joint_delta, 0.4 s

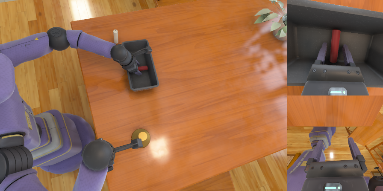R joints 125 70 -83 114 -69 113 -131, 318 -246 184, 0 0 -100, 0 -100 0, 68. L joints 98 16 -95 54 -104 56 -149, 584 63 22, 49 -11 -87, -23 -97 0, 42. Torso joints 194. Camera 369 -271 777, 23 25 -94, 90 -42 11

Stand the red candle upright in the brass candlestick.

L500498500498501502499460
